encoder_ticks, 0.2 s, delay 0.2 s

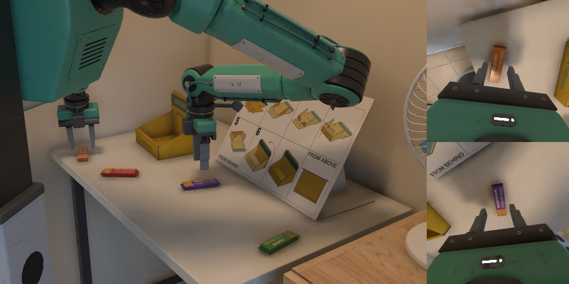R joints 41 53 -77 120 -129 81 -56, 404 -232 71, 1 0 -100, -84 -54 -1, 53. L joints 15 21 -38 105 18 -97 67, 503 156 38, 17 5 -98, 45 -89 3, 46. Torso joints 761. Base. Camera -785 -590 594, 90 25 -36, 27 -96 1
2511,2653,1175,3416,581,2968,1410,53,2223,2289,1613,3238,2252,943,2814,46,761,0,0,2048

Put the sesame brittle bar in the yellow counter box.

2510,2654,1175,3416,581,2967,1410,53,2225,2286,1593,3199,2241,968,2817,42,761,0,0,2048
